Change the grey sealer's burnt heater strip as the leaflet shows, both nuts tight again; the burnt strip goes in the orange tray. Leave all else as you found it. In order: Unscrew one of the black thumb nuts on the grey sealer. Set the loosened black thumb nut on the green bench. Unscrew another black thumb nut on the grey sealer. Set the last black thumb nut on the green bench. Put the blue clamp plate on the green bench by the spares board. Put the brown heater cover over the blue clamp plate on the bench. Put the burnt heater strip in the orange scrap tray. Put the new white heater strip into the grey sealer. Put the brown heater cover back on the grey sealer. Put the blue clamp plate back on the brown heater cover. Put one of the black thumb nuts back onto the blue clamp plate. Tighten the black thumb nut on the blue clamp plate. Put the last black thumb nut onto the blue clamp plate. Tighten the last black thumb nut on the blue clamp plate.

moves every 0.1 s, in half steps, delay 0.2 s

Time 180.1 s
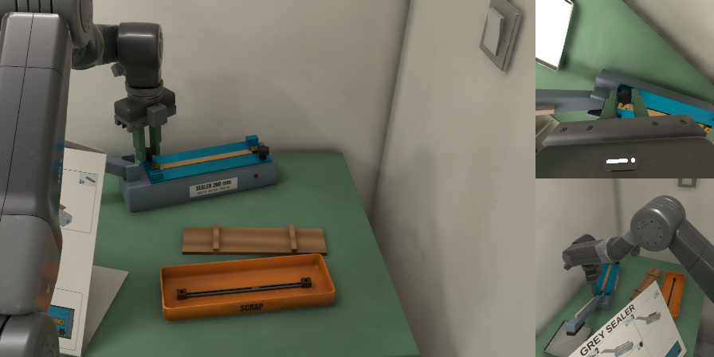C534 R452678526500600500574500567024e437574447

R502498498500510500500
hold
hold
R502498498
R502498498500496500500
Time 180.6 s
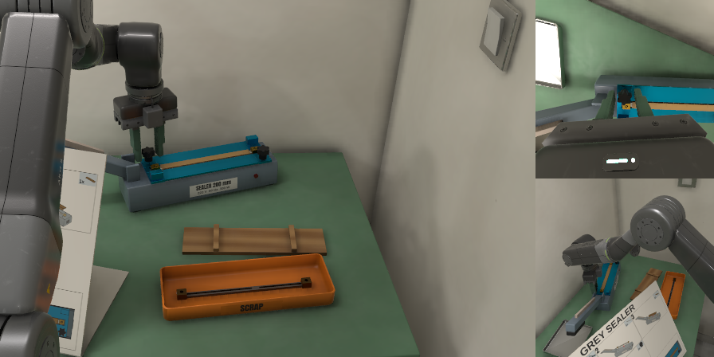C534 R452678527500600500586500551034e437574447

R500498498500478500500
R500498498500454500500
R500498498500426500500
R502498498500406500500
R502498498500398502500
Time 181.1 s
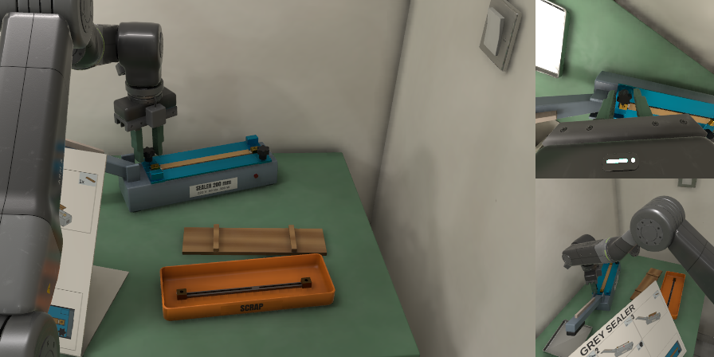C534 R452678527500600500570500571032e437574447

R502498498500396502500
R502498498500396500500
R500498498500396500500
R500498498500396500500
R502498498500396500500
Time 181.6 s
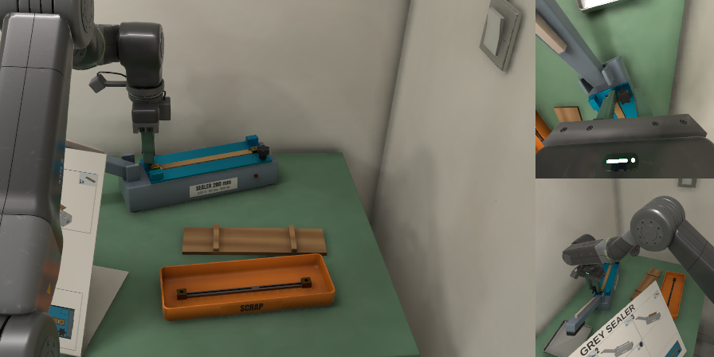C534 R452678527500600500470500595032e437574447

R501498496500396500500
R500498498500394500500
R500498498500394500500
R502498498500396500500
R502498498500396502500
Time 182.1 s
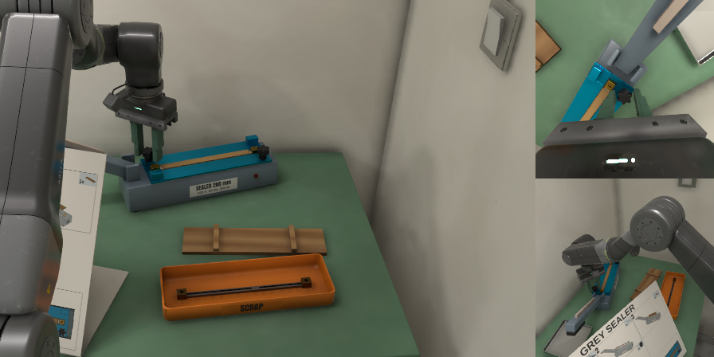C534 R452678527500600500403500524032e437574447

R502498498500396502500
R502498498500396500500
R500498498502396500500
R500498498502396500500
R501496496500396500500
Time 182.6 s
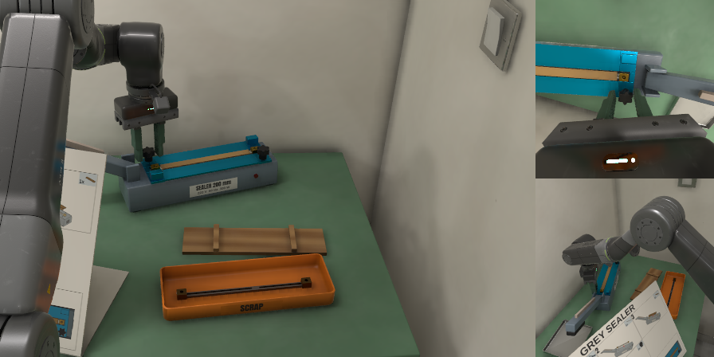C534 R452678527500600500421500439032e437574447

R501498496500396500500
R500498498500396500500
R500498498500396500500
R502498498500396500500
R502498498502396500500
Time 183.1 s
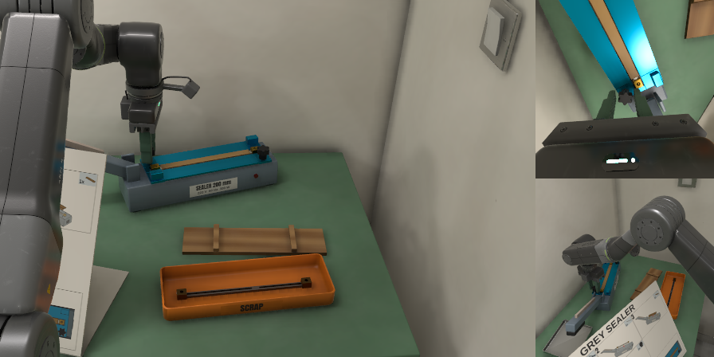C534 R452678527500600500520500402032e437574447

R502498498502398500500
R500498498500418500500
R500498498500442500500
R502498498500468500500
hold
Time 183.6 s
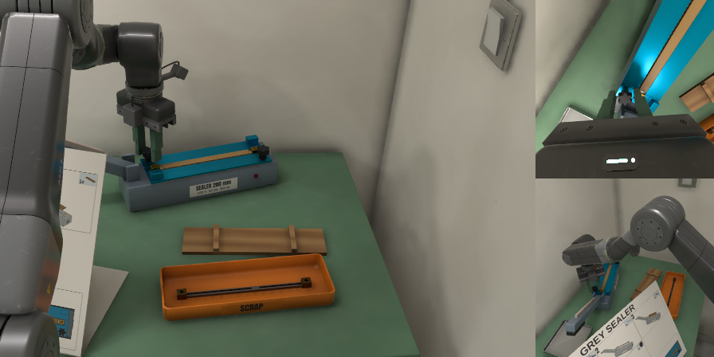C534 R452678527500600500583500445032e437574447

hold
R500498498500502500468
hold
hold
hold
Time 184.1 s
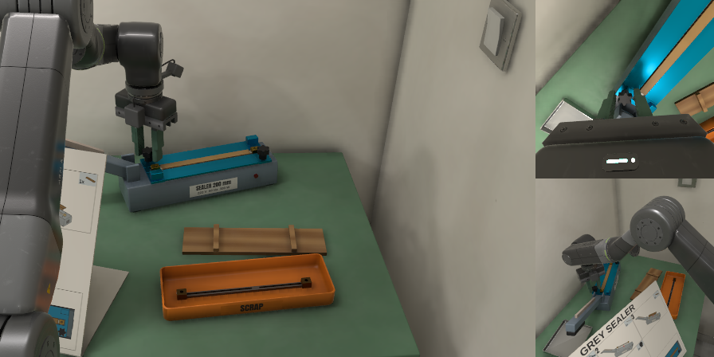C534 R452678527500600500588500452032e437574447

hold
hold
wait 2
R500498498500522502500
R500498498500548502500
R500498498500574500500
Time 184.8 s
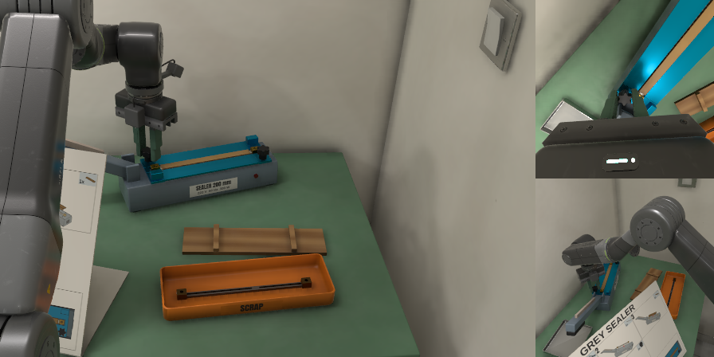C534 R452678527500600500586500450024e437574447

R500498498502594500500
R500498498502602500500
R500498498500604500500
R500498498502604500500
R500498500502604500500
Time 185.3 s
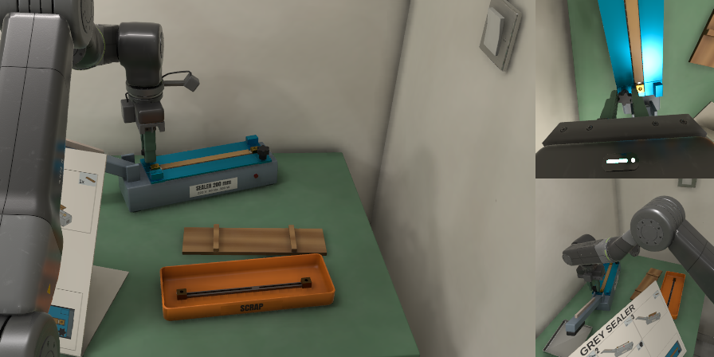C534 R452678526500600499513499401024e437574447

R500498500500604500500
R500498500502606500500
R500498500502606500500
R500498500500604500500
R500498502500604500500
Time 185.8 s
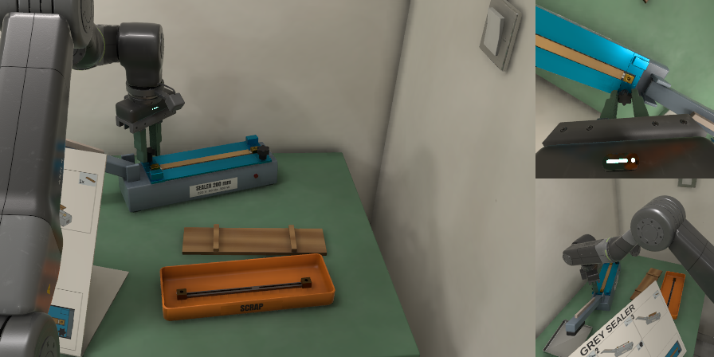C534 R452678526500600500423500437024e437574447

R500498502502604500500
R500498502502604498500
R500498502500604498500
R502498502500604498500
R502498502500604498500
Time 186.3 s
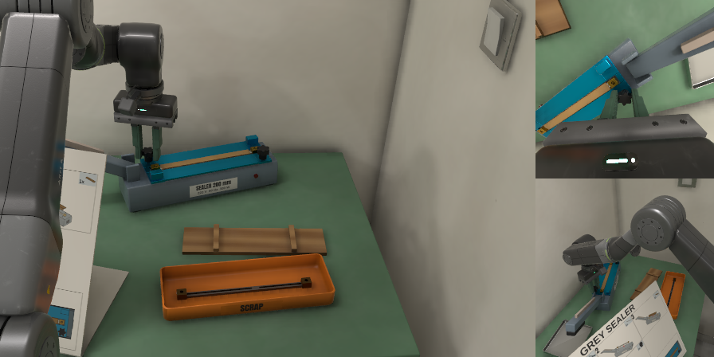C534 R452678526500600500402500522024e437574447

R502498502500606498500
R502498502500606498500
R502496502500604498500
R504496499500604498500
R504496499500604498500
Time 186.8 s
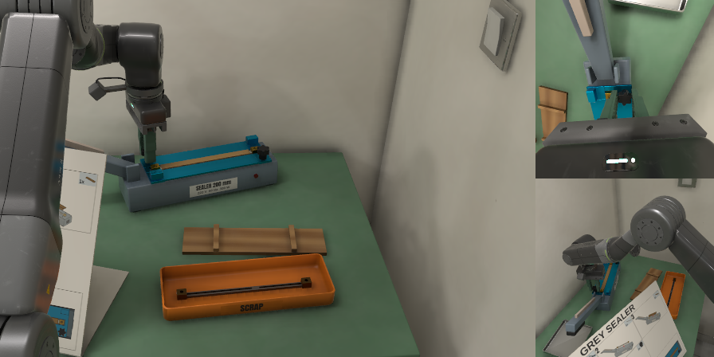C534 R452678526499600500467500594024e437574447

R504496499500604498500
R504496499500604500500
R504496499500602500500
R504496497500582500500
R504496497500558500510
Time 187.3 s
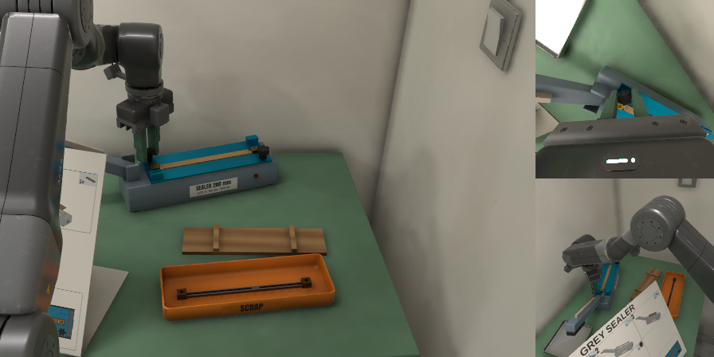C534 R452678527500600500569500572024e437574447

R502496498500532500508
hold
hold
R502498498500496500500
R502498498500478500500
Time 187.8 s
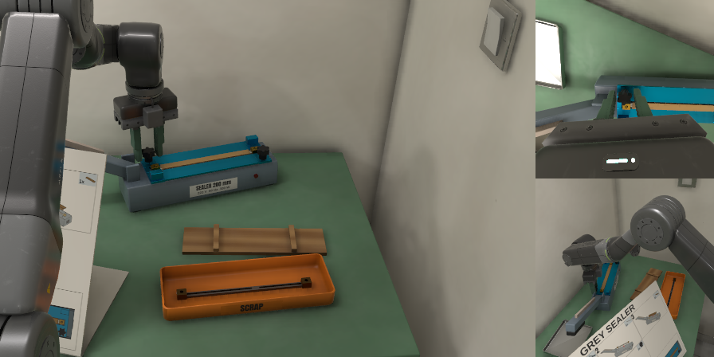C534 R452678527500600500586500550032e437574447

R502498498500454500500
R501498496500426500500
R501500496500406500500
R500498498500398500500
R500498498500396500500
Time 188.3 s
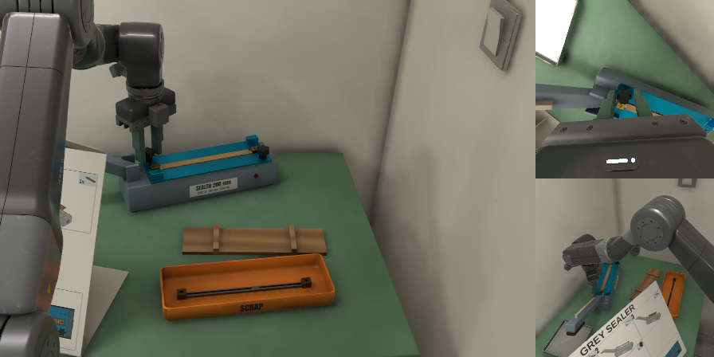C534 R452678526500600500548500588032e437574447

R500498498500394500500
R502498498500394500500
R502498498500396500500
R502498498500396500500
R500498498500396500500
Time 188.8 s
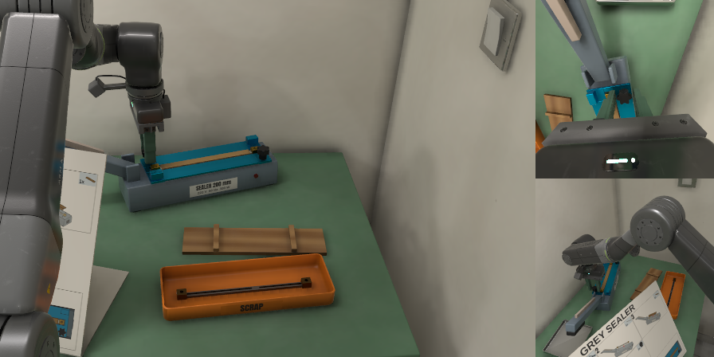C534 R452678527500600500451500587032e437574447

R500498498500396500500
R502498498500396500500
R502498498500396500500
R502498498500396500500
R499498496500396500500
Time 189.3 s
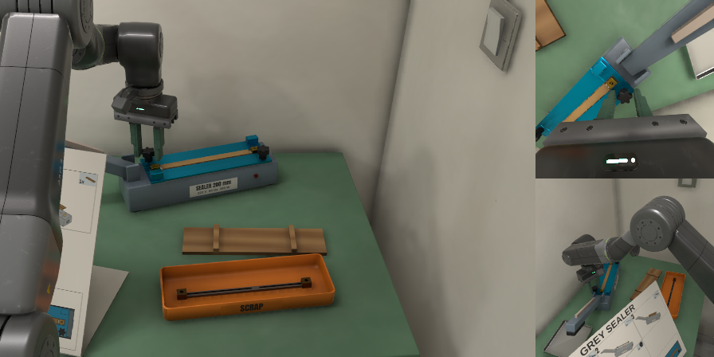C534 R452678527500600500400500505032e437574447

R499498496500396500500
R502498498500396500500
R502498498500396500500
R502498498500396500500
R500498498500396500500
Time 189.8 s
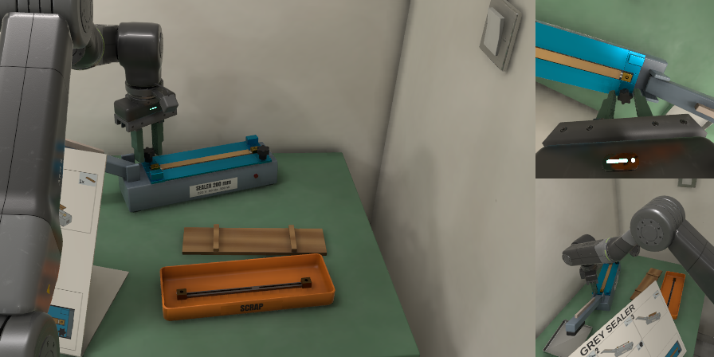C534 R452678527500600500435500424032e437574447

R500498498500396500500
R502498498500396500500
R502498498500396502500
R502498498500394502500
R502498498502398500500
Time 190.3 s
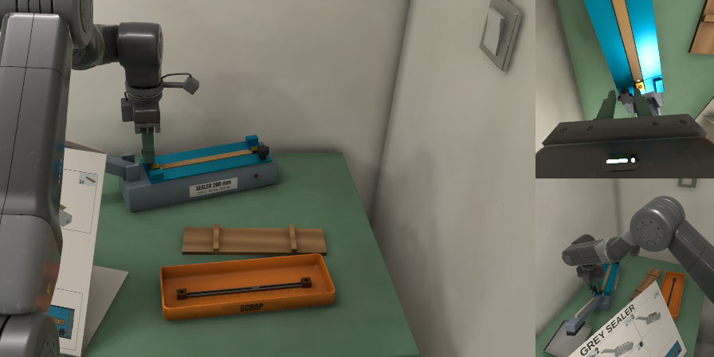C534 R452678527500600500529500404032e437574447

R500498498502418500500
R500496498500442500500
R502498498500470500500
hold
R501498496500500500500
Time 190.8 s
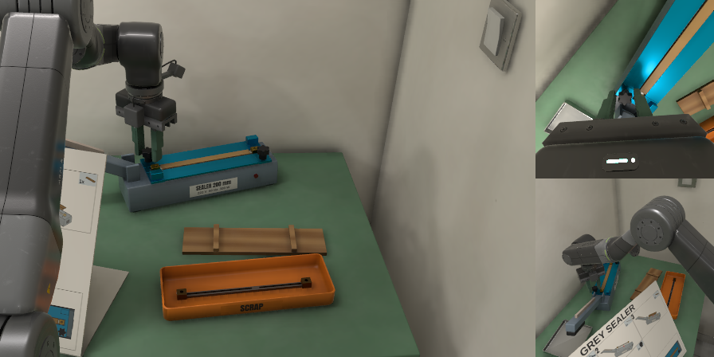C534 R452678527500600500588500452032e437574447

R500496498500500500468
R500498498
hold
hold
hold
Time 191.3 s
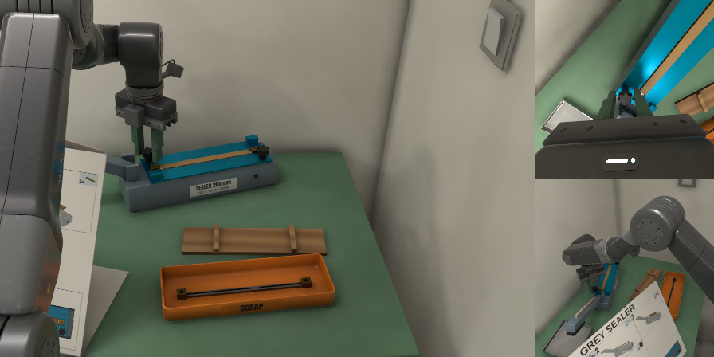C534 R452678527500600500588500452032e437574447

hold
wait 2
R500498498500522500500
R500498498500548500500
R500498498500574500500
R500498498500594500500
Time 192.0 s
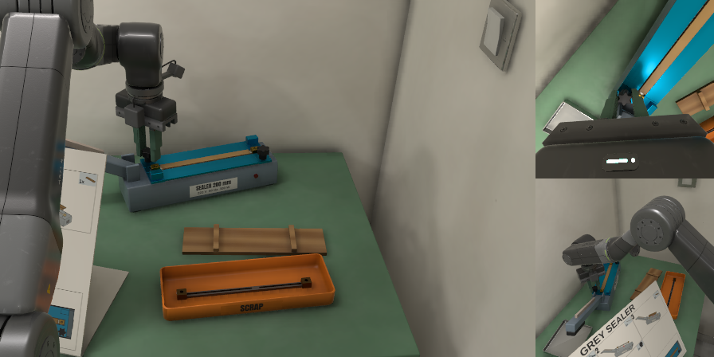C534 R452678527500600500584500446024e437574447

R500498498500602500500
R500496498500604500500
R500496498500606500500
R500496500500606500500
R500496500500604500500
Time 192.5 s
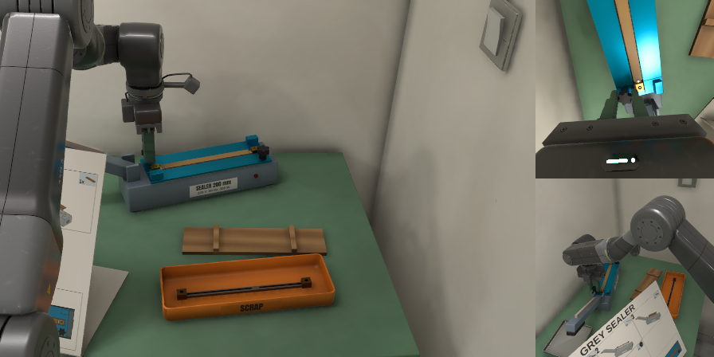C534 R452678526500600500513500401024e437574447

R500496500500604500500
R500496500500604500500
R500496500500604500500
R500496500500604500500
R500496502500606500500
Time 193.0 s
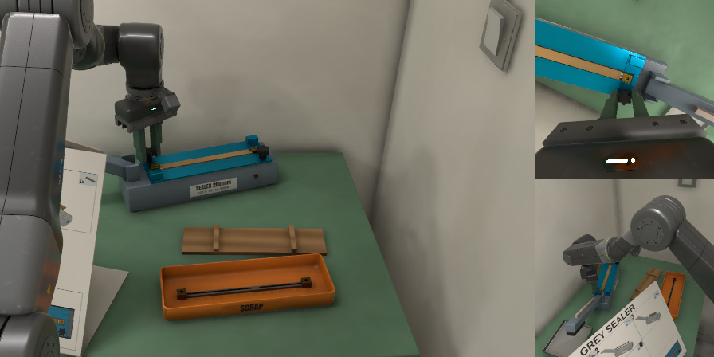C534 R452678526500600500423500437024e437574447

R500496502500606500500
R500496502500604500500
R502496502500604500500
R502496502500604500500
R502496502500604500500
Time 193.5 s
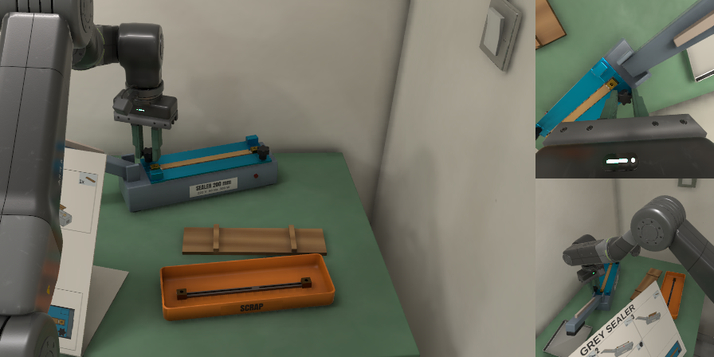C534 R452678526500600500409500541024e437574447

R502496502500604500500
R502496500500604500500
R502496500500604500500
R502496500500606500500
R504496499498606500500
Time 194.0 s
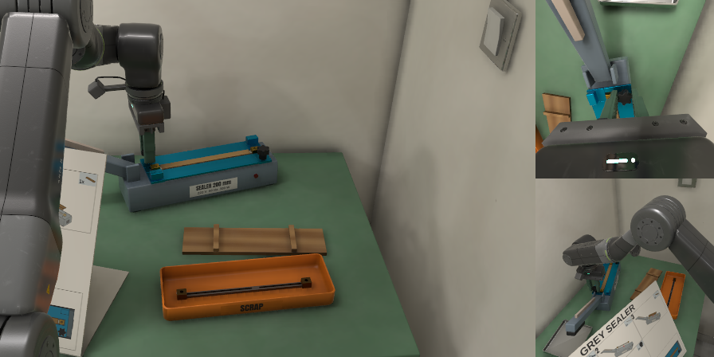C534 R452678526500600500486499599024e437574447

R504496499498604500500
R504496499500600500500
R502496498500582500500
R502496498500558500510
R502496498500532500508
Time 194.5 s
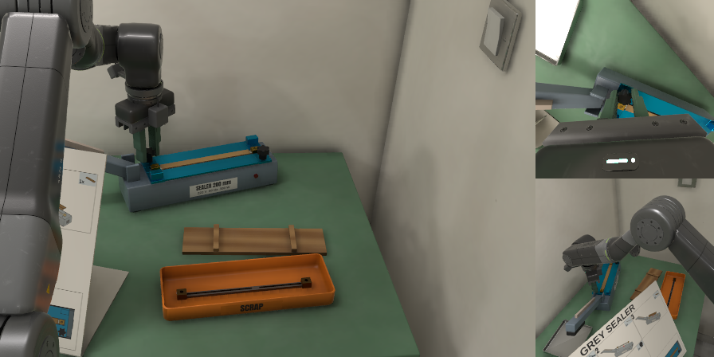C534 R452678527500600500574500567024e437574447

hold
hold
hold
hold
R502498498500496500500
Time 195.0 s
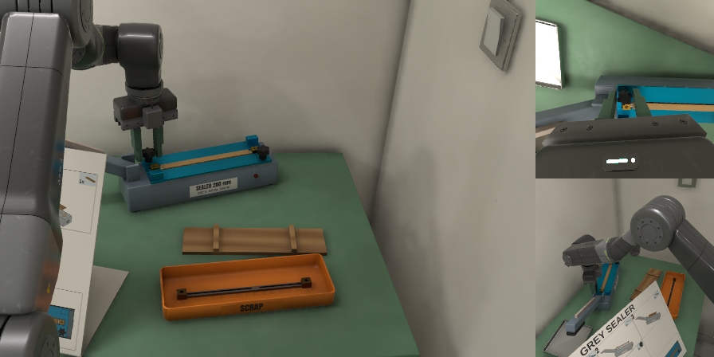C534 R452678527500600501586500550032e437574447

R502498498500478500500
R502498498500454500500
R500498498500426500500
R500498498500406500500
R499498496500398500500
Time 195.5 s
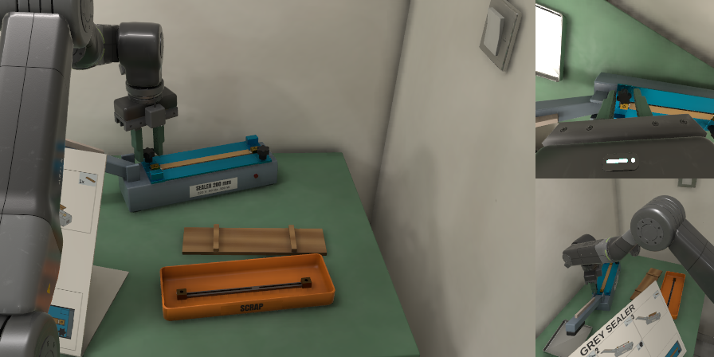C534 R452678527500600500576500565032e437574447

R501498496500396500500
R502498498500396500500
R502498498500396500500
R500498498500396500500
R500498498500396500500
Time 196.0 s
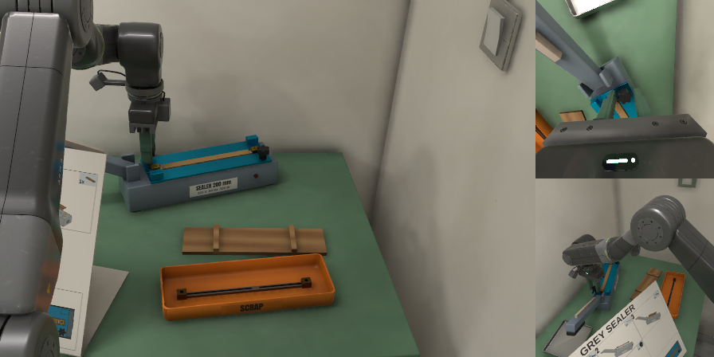C534 R452678527500600500490500599032e437574447

R502498498500396500500
R502498498500396500500
R502498498500394500500
R500498498500394500500
R500498498500396500500
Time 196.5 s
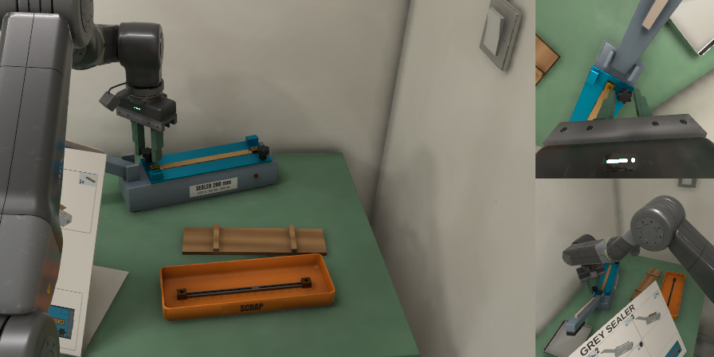C534 R452678527500600500406500535032e437574447

R502498498500396500500
R502498498500396500500
R502498498500396500500
R500498498500396500500
R500498498500396500500
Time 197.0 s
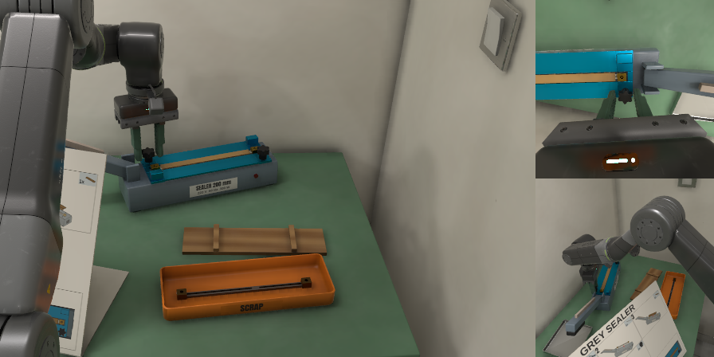C534 R452678527500600500421500439032e437574447

R502498498502396500500
R502498498502396500500
R501498496500396500500
R499498496500396500500
R500498498500396500500
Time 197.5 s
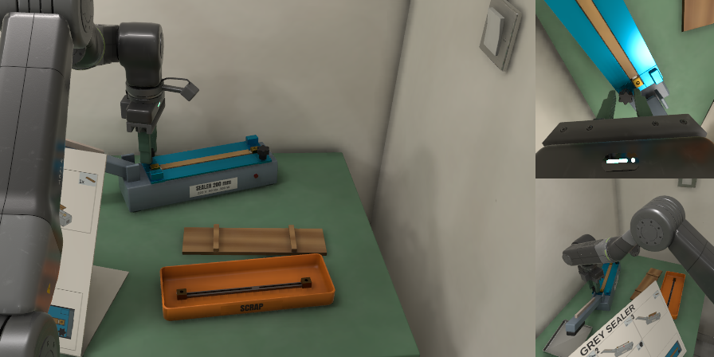C534 R452678527500600500509500400032e437574447

R502498498500398500500
R502498498500418500500
R502498498500442500500
R500498498500468500500
hold
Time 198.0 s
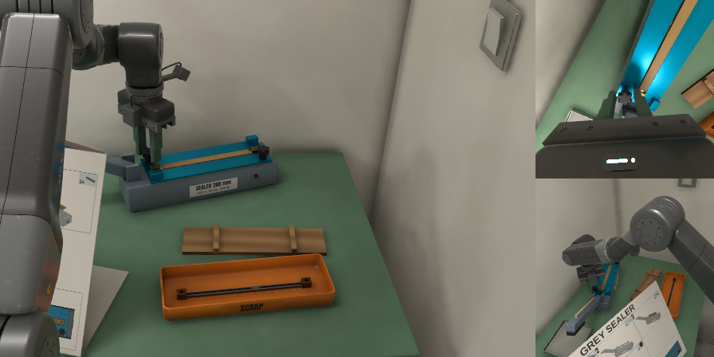C534 R452678527500600500583500444032e437574447

hold
R502498498500502502468
hold
hold
hold
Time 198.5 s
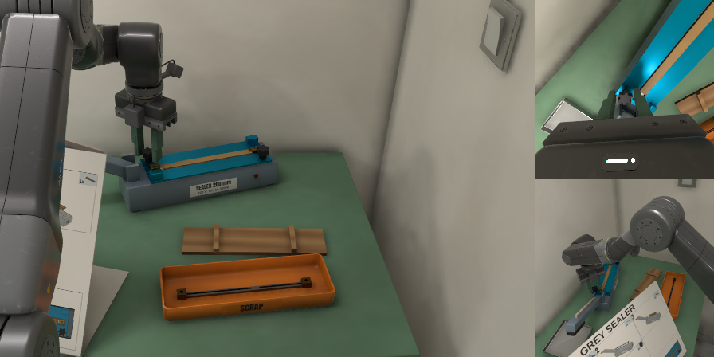C534 R452678527500600500588500452032e437574447

hold
hold
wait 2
R500496498502522500500
R500496498502548500500
R500496498500574500500
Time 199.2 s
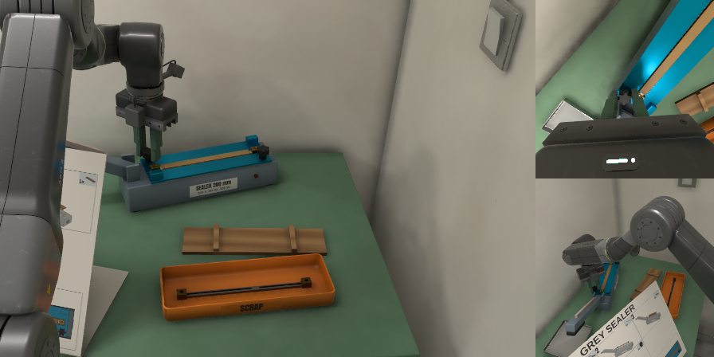C534 R452678527500600500588500452024e437574447

R500496498500594498500
R500496498500602498500
R500496498500604498500
R500496498500606498500
R500496500500606500500
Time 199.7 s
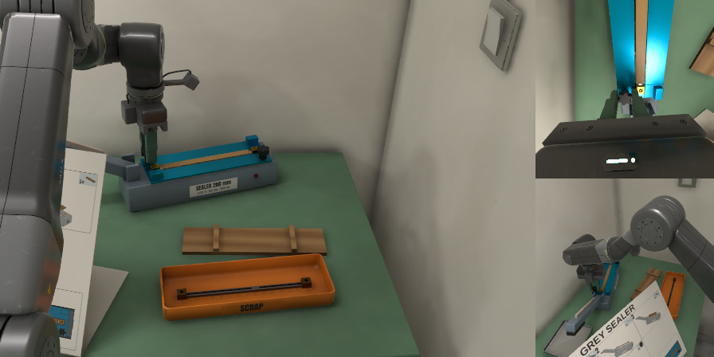C534 R452678526500600500523500403024e437574447

R500496500500604500500
R500496500500604500500
R500496500500604500500
R500496500500604500500
R500496502500606500500
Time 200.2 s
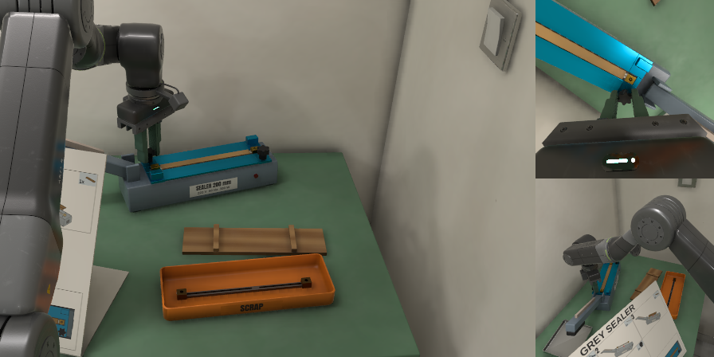C534 R452678526500600500429500429024e437574446

R500496502500606500500
R500496502500604500500
R500496502500604500500
R502496502500604500500
R502496502500606500500
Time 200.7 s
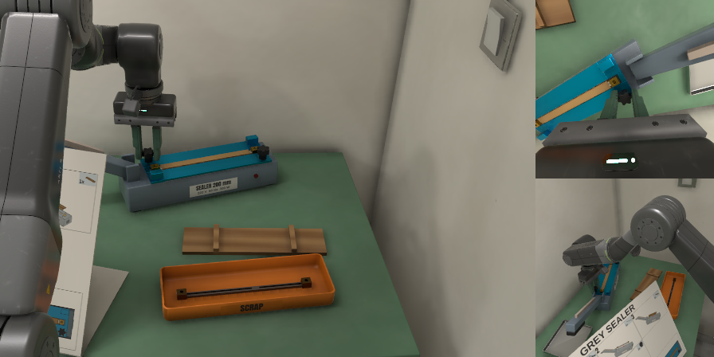C534 R452678526500600500402500522024e437574447

R502496502500606500500
R502496502500604500500
R502496502500604500500
R504496499500606500500
R504496499500606500500
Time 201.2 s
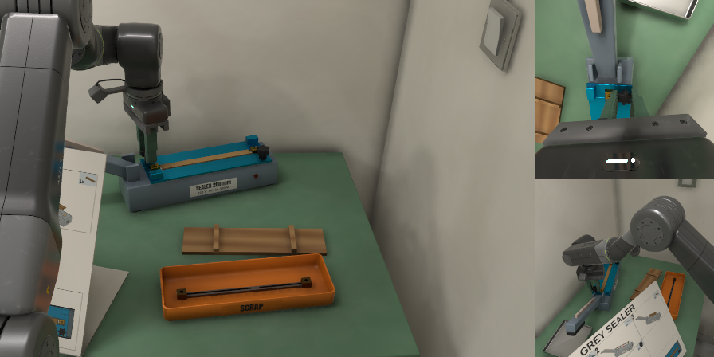C534 R452678526500600500457500591024e437574447

R504496499500604500500
R504496499500604500500
R504496499500602500500
R504496497500582500500
R504496497500558500510
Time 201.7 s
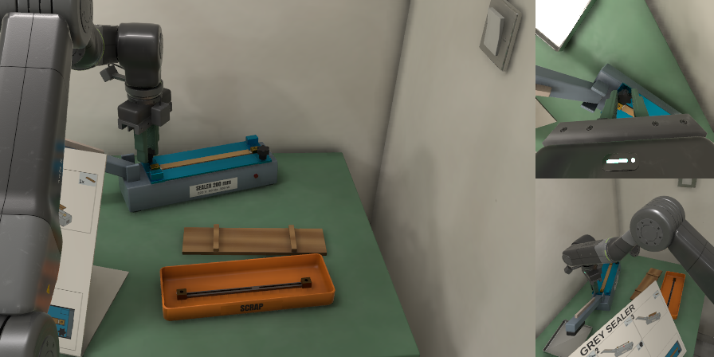C534 R452678527500600500562500578024e437574447

R504496497500532500508
hold
R502496498
R500498498500496500500
R500498498500478500500
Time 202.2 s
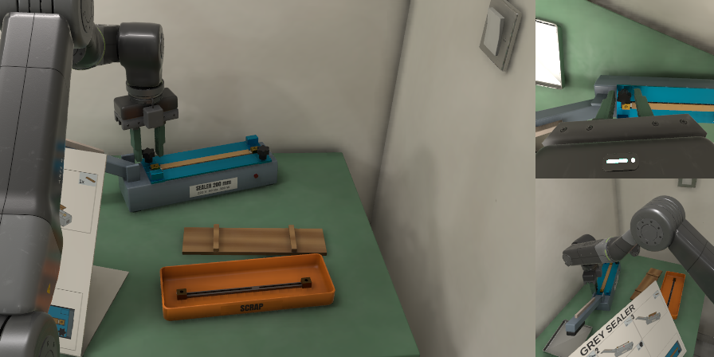C534 R452678527500600500586500550031e437574447

R501498496500454500500
R501498496500426500500
R500498498500406500500
R500498498500398500500
R502498498500396500500
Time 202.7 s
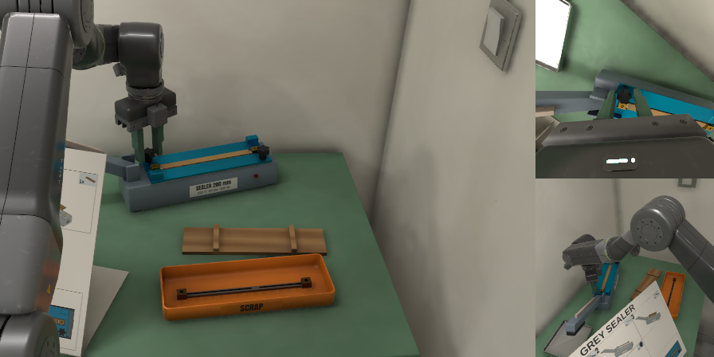C534 R452678526500600500564500577032e437574447

R502498498500396500500
R502498498500396500500
R500498498500396502500
R500498498500396502500
R502498498500396500500
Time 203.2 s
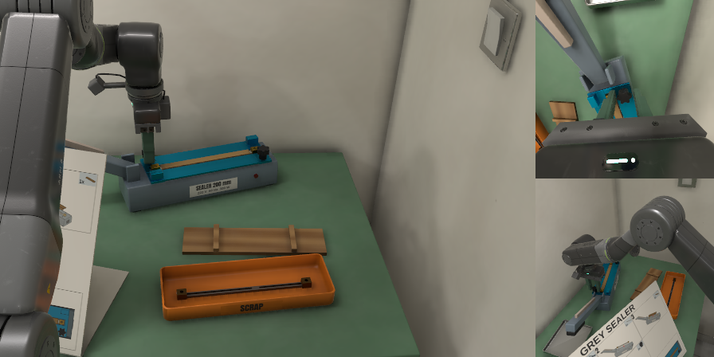C534 R452678527500600500460500592032e437574447

R502498498500396500500
R502498498500396500500
R502498498500396500500
R500498498500394500500
R500498498500394500500
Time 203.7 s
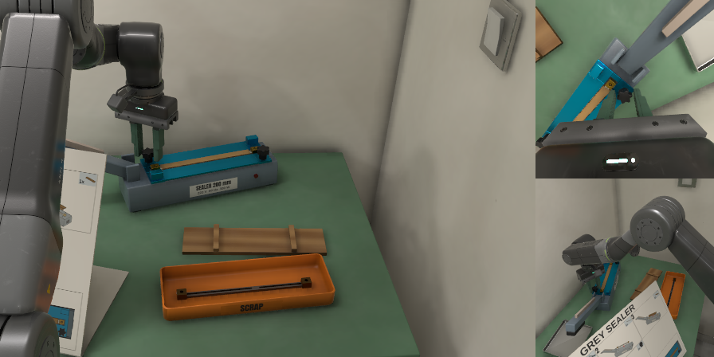C534 R452678527500600500403500526032e437574447

R502498498502396500500
R502498498502396500500
R501498496500396500500
R499498496500396500500
R500498498500396500500
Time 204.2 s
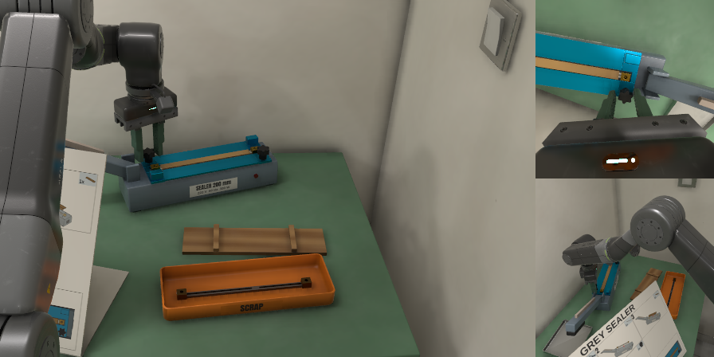C534 R452678527500600500435500424032e437574447

R500498498500396500500
R502498498500396500500
R502498498500396500500
R502498498500396500500
R502498498500400500500
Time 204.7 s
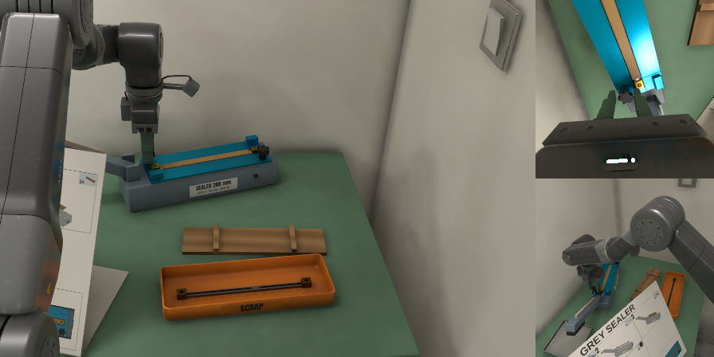C534 R452678527500600500519500402032e437574447

R500498498500418500500
R500498498500442500500
R502498498500468502500
hold
R502498498502500500500
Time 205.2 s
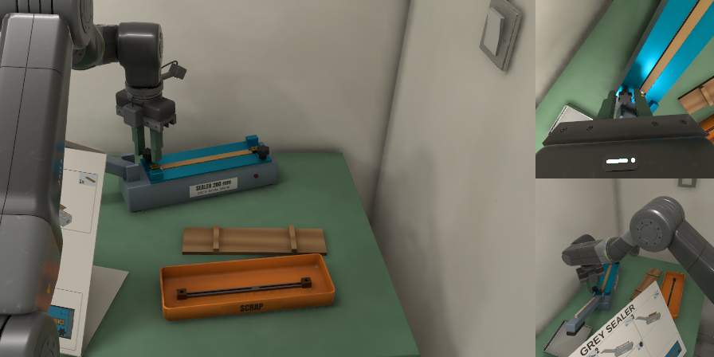C534 R452678527500600500587500450032e437574447

R500496498502500500468
R499496496500500500500
hold
hold
hold
